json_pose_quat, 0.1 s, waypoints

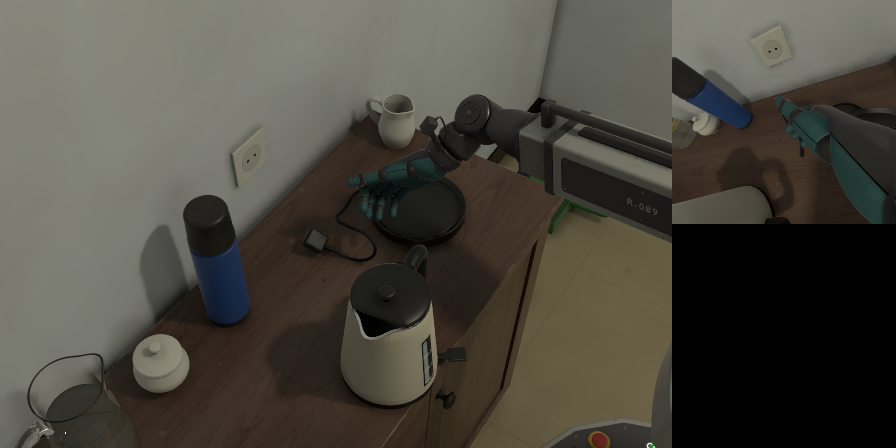R 628 62 947, -9 85 -53, 89 -17 -43, 0, tips 65 96 80, 23 89 110, 5 92 116, -14 87 111, -33 76 96. Camera 137 808 1959, 41 -52 -75, -81 -58 -4
{"arm": {"position": [0.628, 0.062, 0.947], "rotation": [0.435, -0.734, -0.474, -0.218], "gripper": 0.000, "thumb": [0.065, 0.096, 0.080], "index": [0.023, 0.089, 0.110], "middle": [0.005, 0.092, 0.116], "ring": [-0.014, 0.087, 0.111], "little": [-0.033, 0.076, 0.096]}}

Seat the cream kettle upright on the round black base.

{"arm": {"position": [0.626, 0.060, 0.948], "rotation": [0.455, -0.701, -0.492, -0.244], "middle": [0.005, 0.093, 0.116], "ring": [-0.014, 0.088, 0.111]}}
